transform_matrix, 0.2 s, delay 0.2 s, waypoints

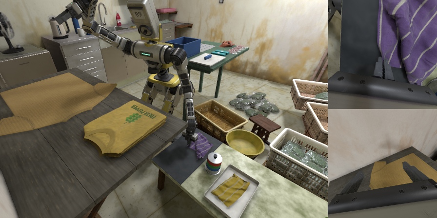R 515 -226 900, 81 -35 -46, -39 -92 1, 110. L 141 396 24, 0 0 -100, 10 99 0, 3. Base. Camera 1018 773 1003, -68 -47 -56, -56 83 -2
right matrix: 0.430 -0.392 0.813 0.515 -0.172 -0.920 -0.352 -0.226 0.886 0.011 -0.463 0.900; gripper: 0.110
left matrix: -0.995 0.104 -0.001 0.141 0.104 0.995 0.004 0.396 0.001 0.004 -1.000 0.024; gripper: 0.003
base: 0.000 0.000 0.000

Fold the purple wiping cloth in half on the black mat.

right matrix: 0.429 -0.392 0.814 0.515 -0.172 -0.920 -0.352 -0.226 0.886 0.011 -0.463 0.900
left matrix: -0.929 0.370 0.001 0.143 0.370 0.929 0.004 0.351 0.000 0.004 -1.000 0.027; gripper: 0.006
base: 0.000 0.000 0.001
